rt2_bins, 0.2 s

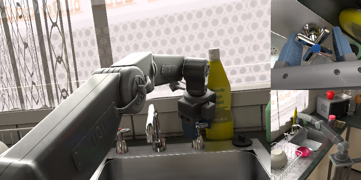R 616 288 960, 20 26 -94, 98 -2 20, 55. Camera 17 -252 1235, 59 79 -18, 78 -61 -12

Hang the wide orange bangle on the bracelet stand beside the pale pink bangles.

0 127 126 129 124 126 135 123
